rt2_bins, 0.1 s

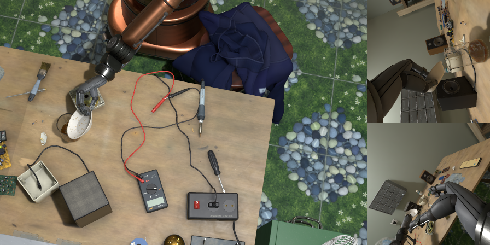R 424 -388 287, 71 69 14, 69 -66 -29, 81, tips 13 -10 103, 18 89 104, 3 90 105, -11 90 102. L 767 -111 148, 86 18 -47, -37 87 -33, 0, tips 16 -33 104, 17 -44 106, 6 -43 105, -10 -43 101. Camera 1259 172 1775, -30 1 -95, -18 98 6

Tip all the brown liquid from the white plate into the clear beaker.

0 128 128 128 128 128 128 0 128 128 128 128 128 128 128 128 128 128 128 128 128 127 130 137 129 128 255 128 128 128 128 128 128 128 128 128 128 128 128
